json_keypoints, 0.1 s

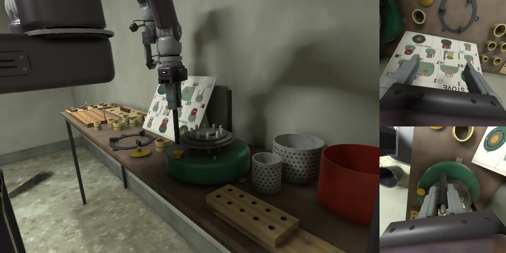R 382 22 202, 0 0 -100, 88 48 0, 23. L 477 297 337, 0 0 -100, 0 100 0, 94. Base. Camera -36 -625 352, 57 77 -28, 80 -60 -6
{"right": {"points": [382.1, 22.8, 322.2, 363.0, 12.0, 202.3, 400.9, 32.5, 202.2]}, "left": {"points": [476.9, 297.1, 457.4, 477.4, 353.5, 337.2, 477.5, 239.5, 337.7]}, "base": [0.0, 0.0, 0.000]}

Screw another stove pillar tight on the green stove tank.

{"right": {"points": [382.6, 23.6, 321.4, 371.2, 4.3, 201.6, 393.2, 41.4, 201.3]}, "left": {"points": [476.8, 297.0, 457.5, 477.3, 353.5, 337.3, 477.3, 239.5, 337.8]}, "base": [-0.1, 0.0, 0.000]}
